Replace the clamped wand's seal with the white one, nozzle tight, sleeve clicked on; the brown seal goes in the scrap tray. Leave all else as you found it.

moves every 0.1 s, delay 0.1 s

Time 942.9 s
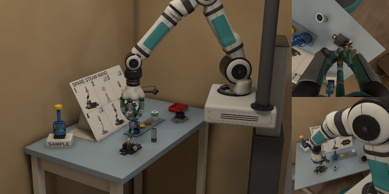C518 R486665694500600500418500443011t500486646i512496647m507511646r491510646l486496646e560531701

R502500502500553500500
R502500501500553500500
R502500501500554500500
R503500501500554500500
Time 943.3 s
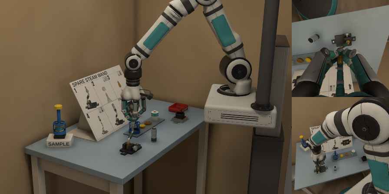C518 R486665694500600500402500518011t500486646i513496647m507511646r491510646l486496646e559532701

R503500501500554500500i478508485r513483487l523505485
R503500501500554500500
R503500501500553500500
R502500501500553500500
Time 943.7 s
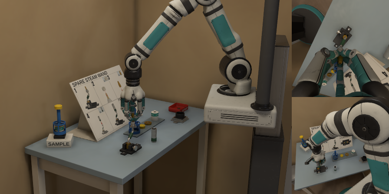C518 R486665695500600500437500577011t500486646i513496647m507511647r492511646l486496646e559532701

R502500501499554500500
R502500501499554500500
R502500500500554500500
R502500500500554500500
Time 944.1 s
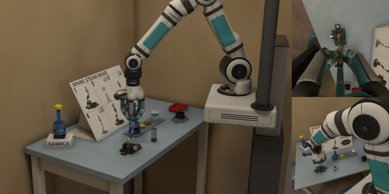C518 R486665695500600500511500599011t500486646i513496647m507511646r492511646l486496646e559532701

R502500500500553500500
R502500500500553500500
R501500500500554500500
R501500500500540500500
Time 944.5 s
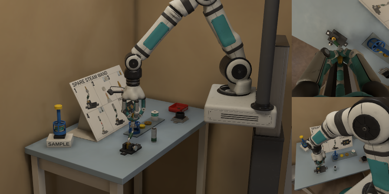C518 R486665695500600500584500554011t500486646i513496647m507511646r492511646l486496646e559532701

R501499500500518500500
hold
hold
R501499500500500500500t500511494i484506490m491486491r509488492l517503490
R501498500t500503499i495502498m497496498r503496498l505501498
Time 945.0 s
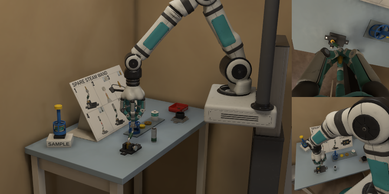C518 R486665695500600500595500531011t500486646i513496647m507511646r492511646l486496646e559532701

Rt500499500i501500500m500501500r500501500l499500500
R501499500500496501500
R501499501499478501500t500499499i500500499m500500499r499500499
R501499501499458500500i500500499m500500499r499500499l499499499
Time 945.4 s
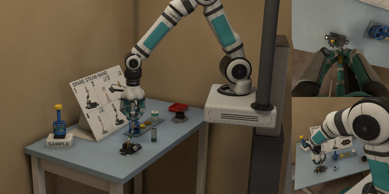C518 R486665694500600500593500536015t500484646i515495648m509513647r491512647l485496647e559532701

R501499501500448500500t500497499i502499499m502502499r498502499l497499499
R501499501500447500500t500497500i502498499r499503499l496499499
R502499501500447500500m502502499r499502500l497499500
R501499501500446500500t500500501i503499500m502502500r499502501
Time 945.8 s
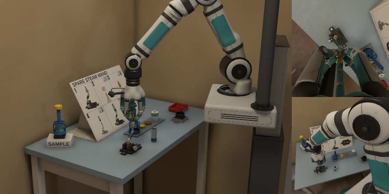C518 R486665695500600500544500590020t500481645i516494646m510514646r489514646l482495645e559532701

R501499500500446500500t500500501
R501499500500446500500l500500501
R501499501500446500500t500499500r500501500
R501499501500447500500t500499500
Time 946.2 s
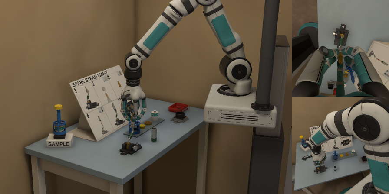C518 R486665694500600500466500594022t500481646i519494646m511516646r488515647l481494646e559532701

R501499501500447500500
R502499501500446500500
R502499501500446500500
R501499501500447500500
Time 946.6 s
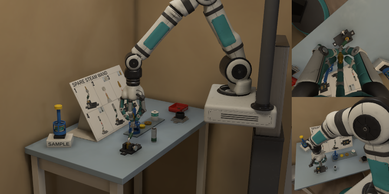C518 R487665695500600500409500541023t500480646i519494646m511516646r489516646l481494647e560531701

R501499501500447500500
R501499500500446499500
R501499500500446499500
R501500501500446500500
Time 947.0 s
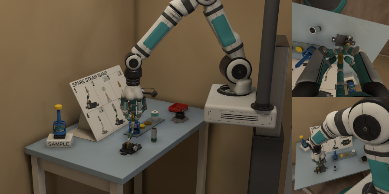C518 R486665694500600500407500464023t500480646i519494646m511516646r489516646l481494647e560531701

R501499501500447500500
R501499501500447500500
R501499500500446500500
R502499501500446500500
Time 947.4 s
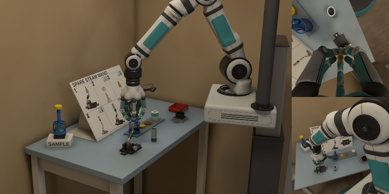C518 R486665695500600500460500408023t500480646i519494646m511516646r489516646l481494647e559532701

R501499501500446500500
R501499501499447500500
R501499500499447500500
R501499501500446500500
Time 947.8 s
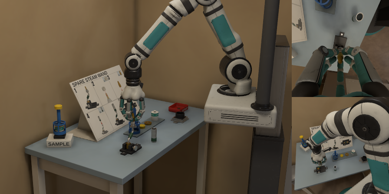C518 R486665695500600500537500407023t500480646i519494646m511516646r489516646l481494647e559532701

R501499501500446500500
R501499501500447500500
R501499501500447501500
R502499500500460501500
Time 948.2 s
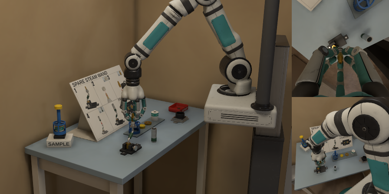C518 R486665695500600500592500462023t500480646i519494646m511516646r489516646l481494647e559532701

R502499500500481500500
hold
hold
Rt500502500i498501500m499499500r501498500l502501500
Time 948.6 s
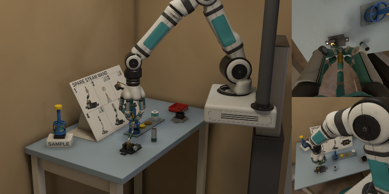C518 R486665694500600500599500488023t500480646i519494646m511516646r489516646l481494647e560531701

Rt500505500i496502500m498496500r503496500l505501500
Ri496502500
Rt500505500i495501500m497496500r503496500l505502500
Rt500499500i495501500m497496500r503496500l505502500
Rt500499500i497501500m497496500r500499500l501500500
